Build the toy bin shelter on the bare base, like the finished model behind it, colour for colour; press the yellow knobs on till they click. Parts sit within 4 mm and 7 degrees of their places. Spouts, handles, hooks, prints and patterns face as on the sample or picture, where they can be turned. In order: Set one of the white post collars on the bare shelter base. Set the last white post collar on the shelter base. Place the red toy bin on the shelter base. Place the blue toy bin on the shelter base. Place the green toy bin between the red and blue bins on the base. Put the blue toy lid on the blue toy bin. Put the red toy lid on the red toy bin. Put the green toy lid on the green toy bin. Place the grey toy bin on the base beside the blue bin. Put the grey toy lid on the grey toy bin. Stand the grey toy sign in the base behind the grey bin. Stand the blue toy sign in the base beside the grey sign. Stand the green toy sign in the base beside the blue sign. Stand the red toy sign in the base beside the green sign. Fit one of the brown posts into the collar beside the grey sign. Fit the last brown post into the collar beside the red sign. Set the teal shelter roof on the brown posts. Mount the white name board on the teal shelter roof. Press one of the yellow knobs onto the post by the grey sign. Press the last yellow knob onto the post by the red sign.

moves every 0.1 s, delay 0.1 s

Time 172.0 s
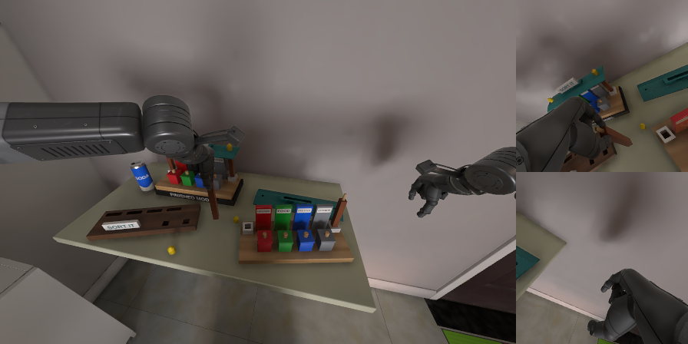C535 R618596340500600500535500594037t515511624i515583626m506543574r490540566l479539559e633552242 L469574341499600500505500400004t515467624i515439625m507455563r490458556l478459551e394521286

L553505490500503499500e542490521
L542511492500503499500
L529512495
L513509497
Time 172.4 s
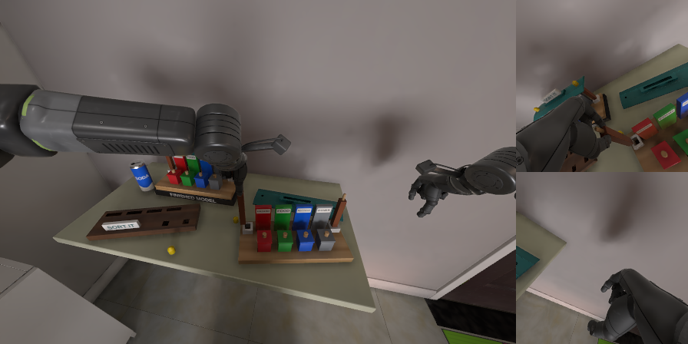C535 R618597340500600500535500594037t515511624i515583626m506543574r490540566l479539559e633552242 L489578338500600500501500400004t515467624i515439625m507455563r489457556l478458551e412518296

L503503498
hold
hold
hold
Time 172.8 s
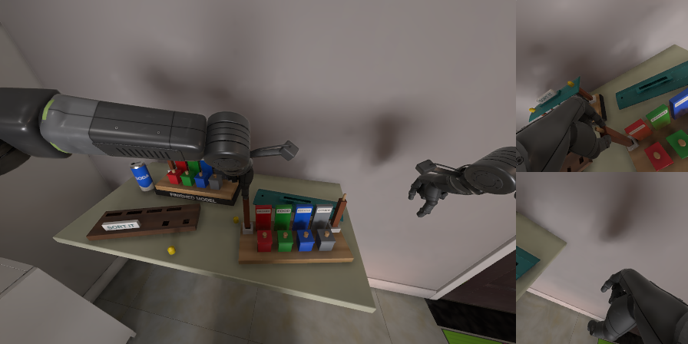C535 R618596340500600500535500594037t515511624i515583626m506543574r490540566l479539559e633552242 L490579338500600500501500400004t515467624i515439625m507455563r489457556l478458551e413518296

L500500499501500500500
L500501499502499500500
L499503498
L498504499501499500500
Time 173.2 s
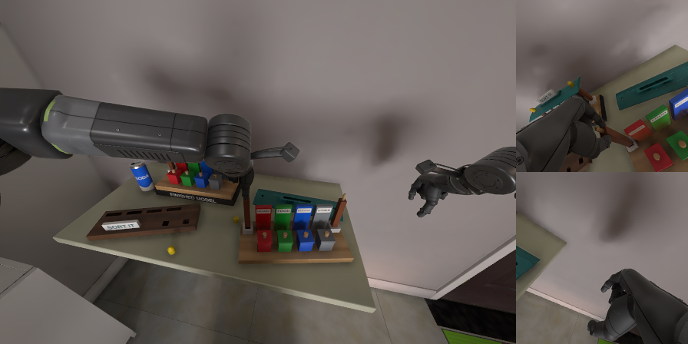C535 R618596340500600500535500594037t515511624i515583626m506543574r490540566l479539559e633552242 L491580337500600501502501400004t515467624i515439625m507455563r489457556l478458551e414518296

L498505499
L499505499
L499505499
L499505499
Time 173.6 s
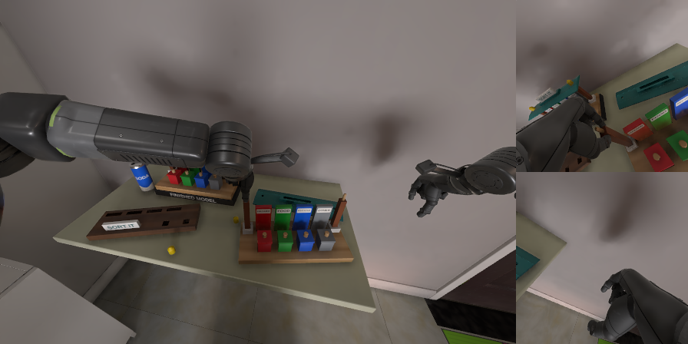C535 R618596340500600500535500594037t515511624i515583626m506543574r490540566l479539559e633552242 L491582337500600502502502400004t515467624i515439625m507455563r489457556l478458551e414519297

L499504499500501500500
L499504498
L498504498
L499505499500501500500
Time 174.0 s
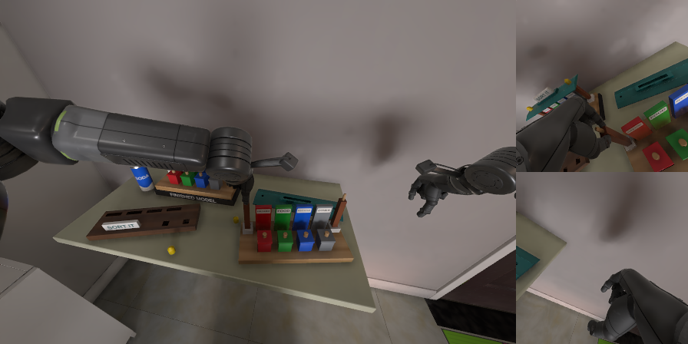C535 R618596340500600500535500594037t515511624i515583626m506543574r490540566l479539559e633552242 L490584337500600502501502400004t515467624i515439625m507455563r489457556l478458551e414520298

L499505499
L499505499
L499505499
L499506499
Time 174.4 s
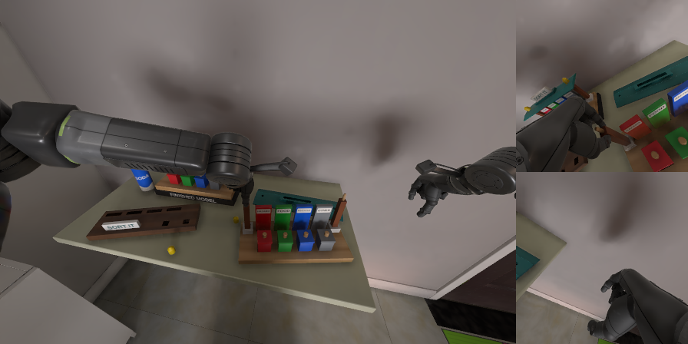C535 R618596340500600500535500594037t515511624i515583626m506543574r490540566l479539559e633552242 L491586337500600502500502400004t515466624i515439625m507455563r489457556l478458551e414521298

L499507499
L499498499
hold
hold
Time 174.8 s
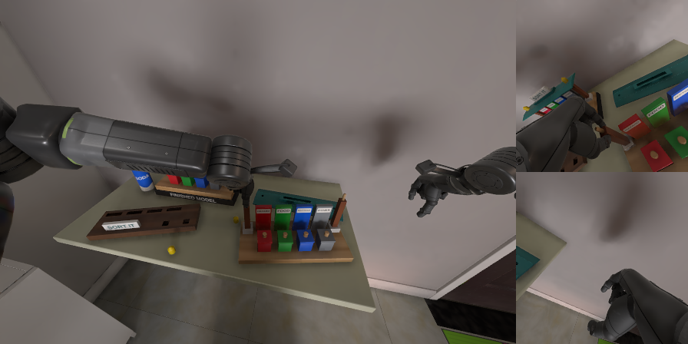C535 R618596340500600500535500594037t515511624i515583626m506543574r490540566l479539559e633552242 L491587337500600501500501400004t515467624i515439625m507455563r489457556l478458551e414522299

hold
L499498499
hold
Lt500493498i501507498
L498498499t500498499i500502499
L498497499t500501500i500499500
Lt500501500i500499500
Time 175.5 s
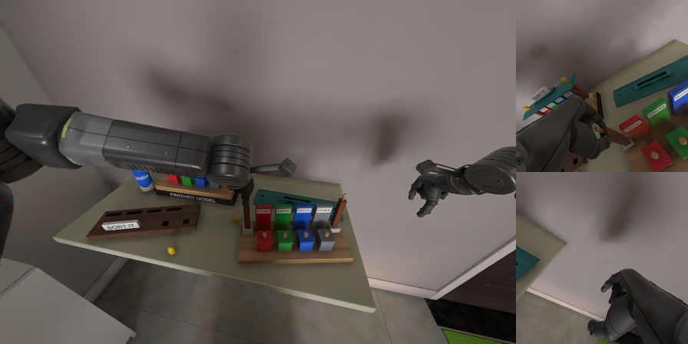C535 R618596340500600500535500594037t515511624i515583626m506543574r490540566l479539559e633552242 L490587337500600502500502400006t515468624i515438625m507455563r489457556l478458551e413522298

L499497499t500502500i500498500
L499493499t500502500i500498500
L499488499t500502500i500498500
L500488500499500500500t500503500m500501505r500502503l500500502
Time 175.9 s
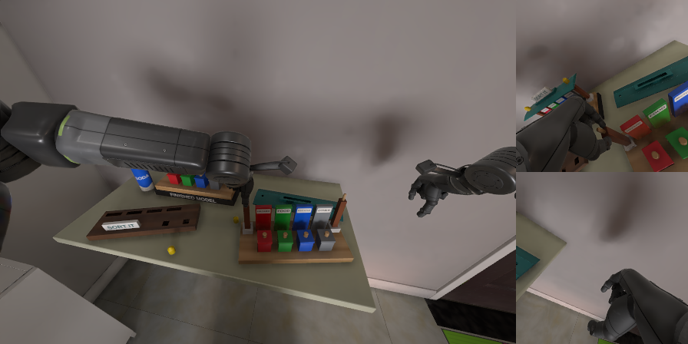C535 R618596340500600500535500594037t515511624i515583626m506543574r490540566l479539559e633552242 L490585337500600502500502400009t515470624i515436625m507455563r489457556l478458551e413521298

L500493501m500501506r500502506l500501503
L499497501499500500500i499499500r500501505
Lm499500502l501502505
L499499499i500499500m499500502r501500502
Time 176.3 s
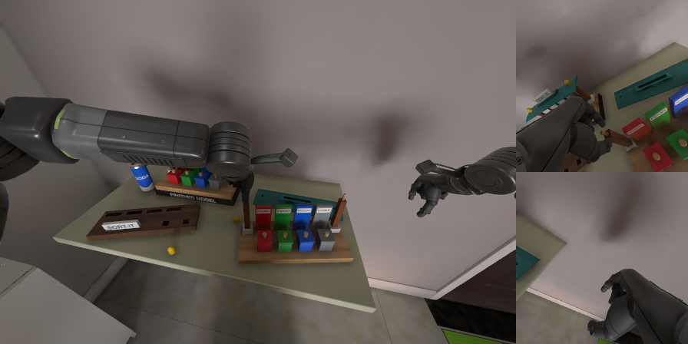C535 R618596340500600500535500594037t515511624i515583626m506543574r490540566l479539559e633552242 L491582338500600500500500400012t515472624i515434625m507457569r490459561l478460555e413520298

Ll500500503
Lm500500502r500500502l500500502
Lm500500502r500500502
Lt501498500i500502500m500500504r500500503l501501501
L498500499t500496500i500504500
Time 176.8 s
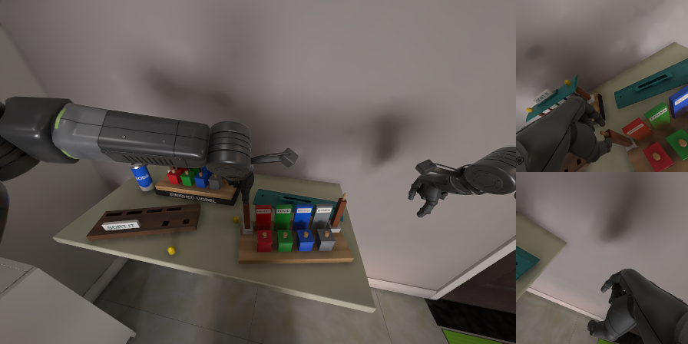C535 R618596340500600500535500594037t515511624i515583626m506543574r490540566l479539559e633552242 L491582338500600500500500400012t515472624i515433625m506457572r490460565l478461559e413520298

L497500499i500504500
Lt500497500i500504500
Lt500497500i500505500
Lt500497500
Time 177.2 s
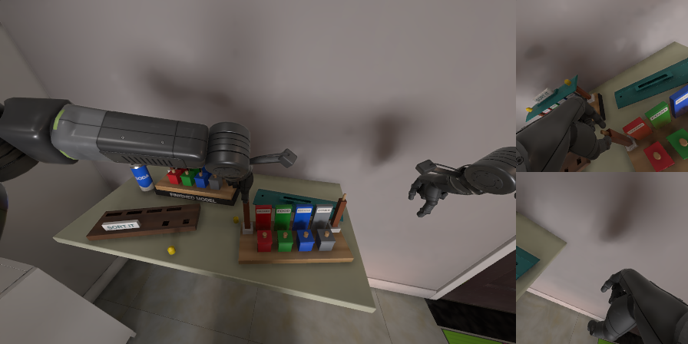C535 R618596340500600500535500594037t515511624i515583626m506543574r490540566l479539559e633552242 L490583338500600500500500400006t515468624i515438625m506457574r490460566l479461559e413520298

Lt500497500i501505500
Lt500497500i501505500
L499500499t500497500i501505500
L499502499t500496500i500505500
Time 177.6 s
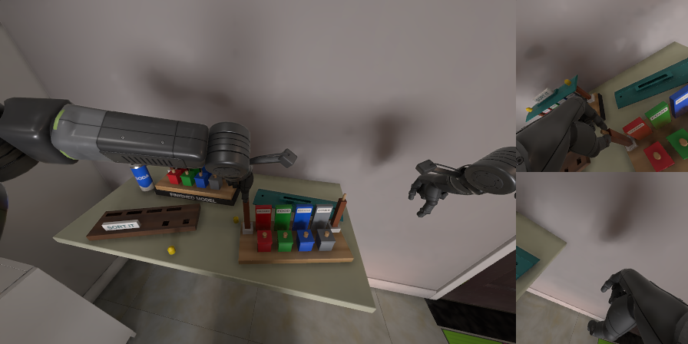C535 R618596340500600500535500594037t515511624i515583626m506543574r490540566l479539559e633552242 L490583338500600500500500400000t515465624i516444626m506457574r490460566l479461559e413521298

L499504499t500499499i500502499
L499506499t501495498i501506497m500500499r500500499l500499499
L499509499t501490497i502510496m500500497r500500497l501500497
L499512498i502510496l501500497
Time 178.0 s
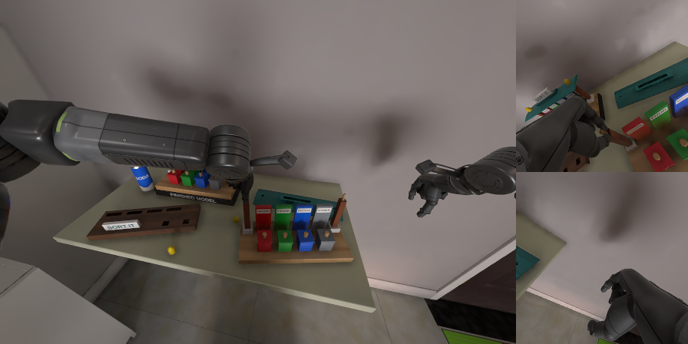C535 R618596340500600500535500594037t515511624i515583626m506543574r490540566l479539559e633552242 L490584338500600501501501400000t515464624i517446625m506457573r490459565l479461558e413521298

L498514498t501489497m500500497r500500497l501500497
L498515498t501490497m500500497r500500497l500500497
L498515499i501509497m500500497
L498519498m500500497r500500497l500500498
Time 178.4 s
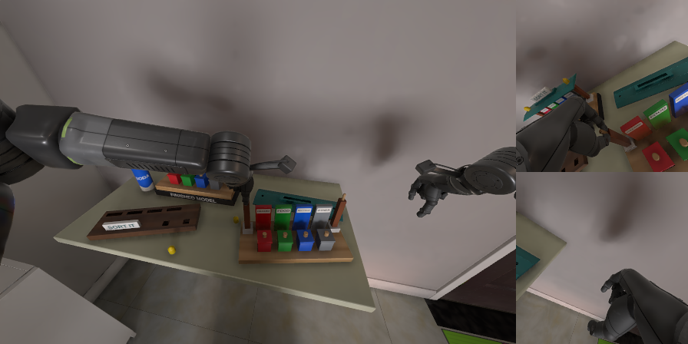C535 R618596341500600500535500594037t515511624i515583626m506543574r490540566l479539559e633552243 L491586339500600502501502400000t515464624i517446625m506457569r491460561l479461554e413523300

L498522499e503505504
L498523499m500500497r500499497l500499498e503505504
hold
Lm500500497
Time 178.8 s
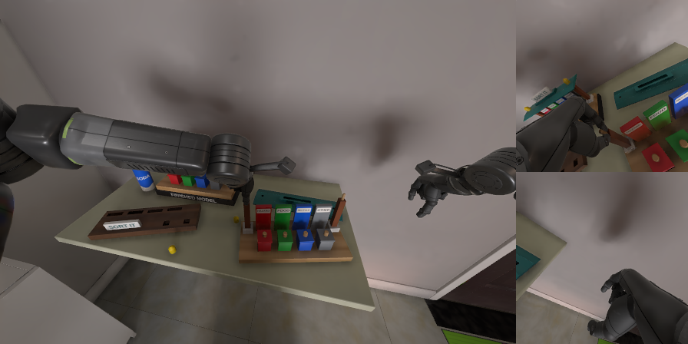C535 R618596341500600500535500594037t515511624i515583626m506543574r490540566l479539559e633552243 L491586339501600503501503400000t514464624i516447625m506456566r491459558l479460552e413522300

Lr499499499l500499499
hold
Lm500499498r499499499l500499499
hold
R493499505 L497516498t501495499i501505499m500499500
R481498509 L497502498t501500500i500501500m500501501
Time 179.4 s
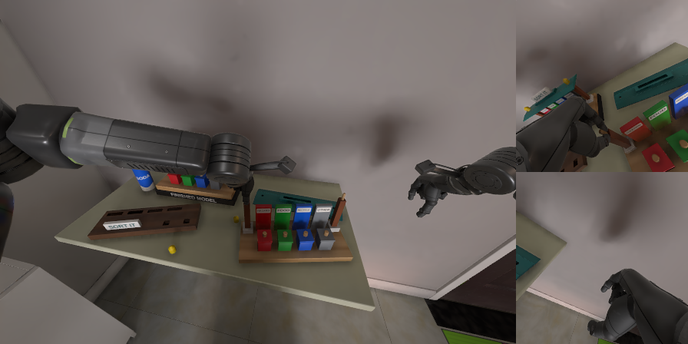C535 R618596341500600500535500594037t515511624i515583626m506543574r490540566l479539559e633552244 L491586339501600503501503400000t514464624i516447625m506455563r490458556l478459551e413522300

R467497514500499500500 L497496499t500501500i500499500m500501501l500500501
R456497516500498500500 L498496500t500502500i500499500
R449498517 Lt500502500i500498500
R447502516500499500500e485488535 L499497498t500502500i500497500
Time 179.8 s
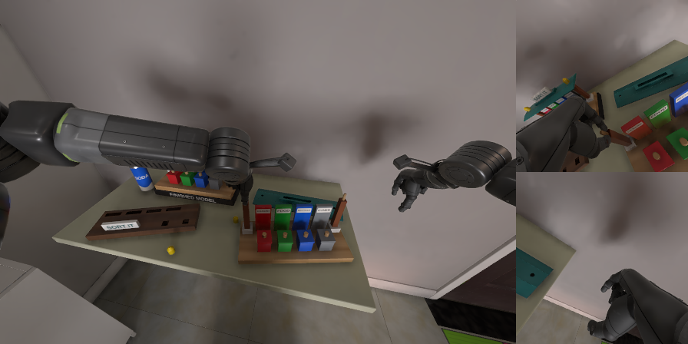C535 R604596345500600500533500594037t515511624i515583626m506543574r490540566l479539559e631550249 L490585338500600500501500400001t514467624i516445625m506456564r490458556l478459552e413521298

R448504517500499500500e482488538 L499491498t500508500i499489500m500500503r500501504l500500502
R448505518500498500500e480491538 L499480498t500509500i498487500m500500504l501503503
R448507518500498500500e477494538 L488477499i499489500r501503504l501501503
R449508517e475495537 L469486500m500500507r500501505
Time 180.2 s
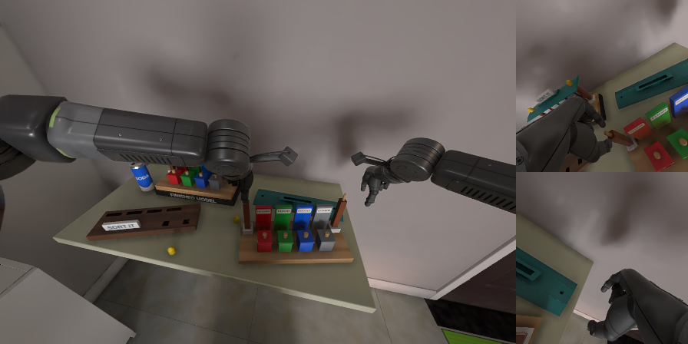C535 R581598354500600499531501595037t515511624i515583626m506543574r490540566l479539559e622546268 L489579338500600500500500400016t514475624i515432625m507456567r490460560l478461554e412519296

R449509516501499500500e473497536 L452498500500499499500l501500502
R448510517501498500500e470498536 L444504500500498499500m500500505r500499503l500500502
R449512517 L442508500500498500500t501500500r500500502
R451513517500498500500 L444510501r500500502l500500502e457517473
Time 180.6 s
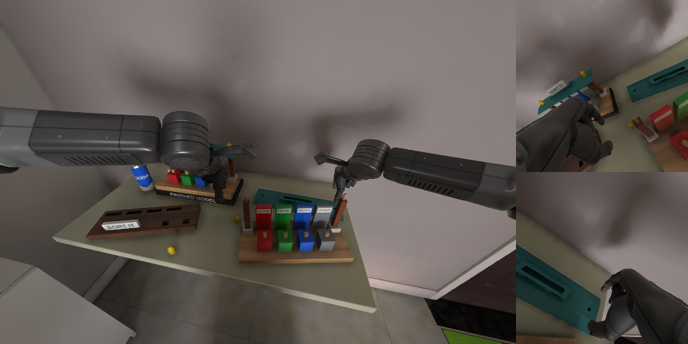C535 R564602361500600500529500596037t515511624i515583626m506543574r490540566l479539559e614544279 L472579338501600500502500400018t514476624i515430625m507457573r490460565l478460557e399522290

R451515517 L445512501500499501500e460518471
R452516517 L445512500500498500500
R457519514500499500500 L444514500l501500501
R469518510 L445514500499498500500
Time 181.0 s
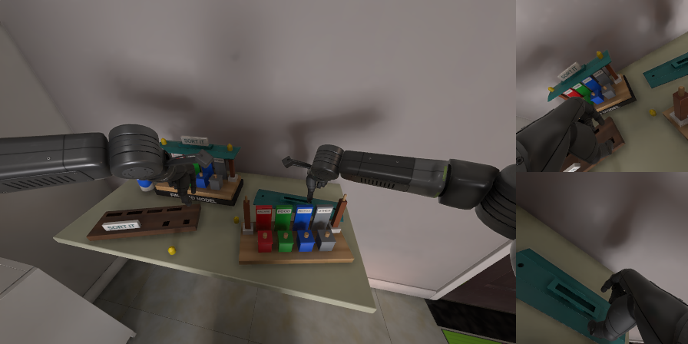C535 R543610369500600499528501596037t515511624i515583626m506543574r490540566l479539559e596548295 L447585339501600500504500400018t515476624i515430625m507457574r490460566l478460558e378533275

R481514505501499500500 L445514500
R493506502 L447515500500499501500
L447517500501498501500e479522465
L448518500
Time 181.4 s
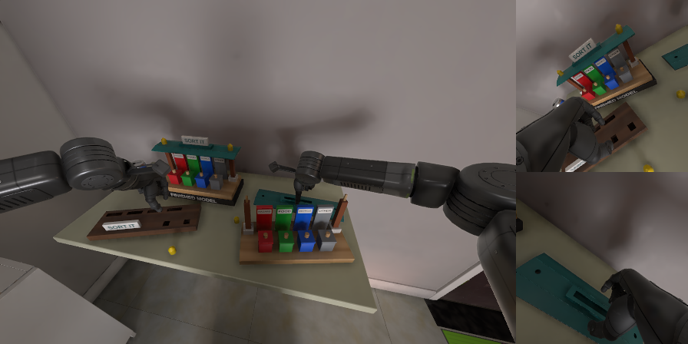C535 R538614371500600500527500596037t515511624i515583626m506543574r490540566l479539559e592550298 L425592340500600500506500400018t515476624i515430625m507457574r490460566l479460559e368543261

L448518500500498500500
R501499499 L447519501
L448520501
L449521501500499501500
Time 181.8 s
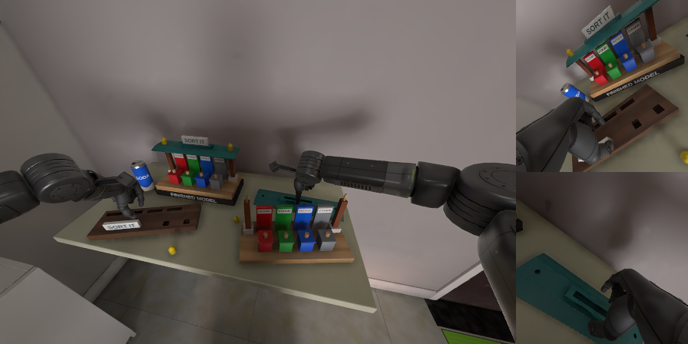C535 R538614371500600500527500596037t515511624i515583626m506543574r490540566l479539559e593550298 L403600341500600500508500400018t515476624i515430625m507457574r490460566l479460559e363552249

L456521500500498501500
L467521499
L481516499
L492508499
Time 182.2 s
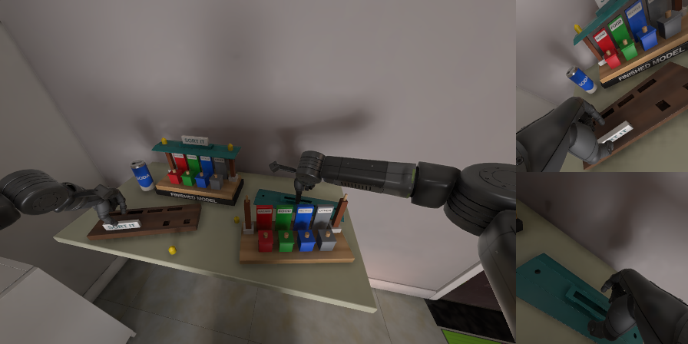C535 R538614371500600500527500596037t515511624i515583626m506543574r490540566l479539559e593550298 L389609341500600499510499400018t515476624i515430625m507457574r490460566l479460559e362556244

hold
hold
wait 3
R502499499 L503498499
hold
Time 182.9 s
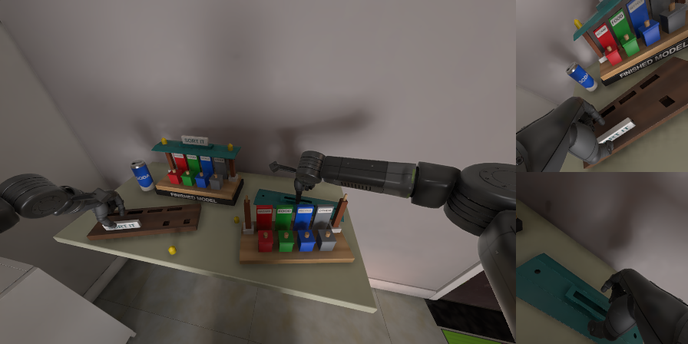C535 R538614371500600500527500596037t515511624i515583626m506543574r490540566l479539559e593550298 L388609341500600500510500400018t515476624i515430625m507457574r490460566l479460559e362556244

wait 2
L501498499
Rt500498500i500504500m500500504
Rt500491501i503511501m499505523
Rt500483500i505518500m499528544
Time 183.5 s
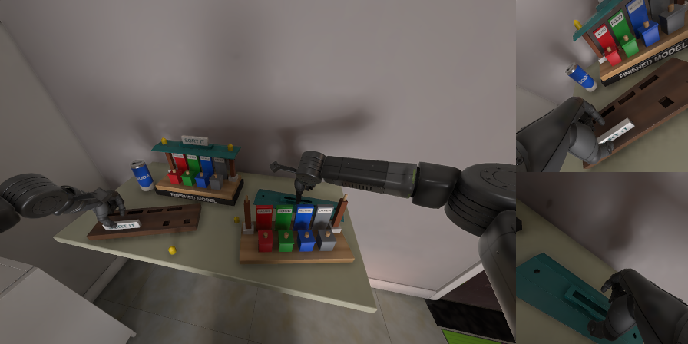C535 R538614371500600500527500596040t515510624i515585626m506543577r490540566l479539559e593550298 L388609341500600500510500400018t515476624i515430625m507457574r490460566l479460559e362556244

Rt500481498i506517498m500552543
Rt500486498i504510498m501551525
Ri503504499m501536507
Rm501517500
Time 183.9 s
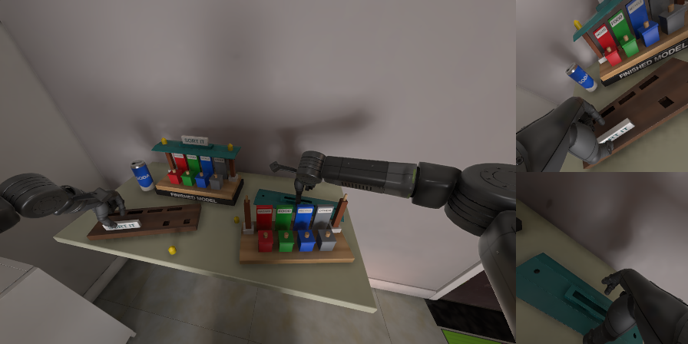C535 R538614371500600500527500596096t515488623i522603625m506595626r490540566l479539559e593550298 L388609341500600500510500400018t515476624i515430625m507457574r490460566l479460559e361556244

hold
R501500499t500507502i501497501m500498500
R502506500t500513502i501491501m500490500
R502513500t500515501i500489501m500488500
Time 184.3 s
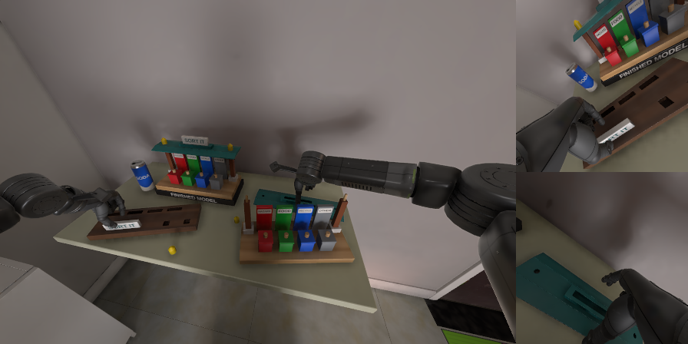C535 R538614371500600500527500596096t515491624i524603625m506604626r490540566l479539559e593550298 L388609341500600500510500400018t515476624i515430625m507457574r490460566l479460559e362556244

R501516499t500511500i500489500m500489500
R501513499t500509500i500490500m500488500e497504502
R501507499t500511500i500489500m500488500
R501502499t500512500i500489500m500488500
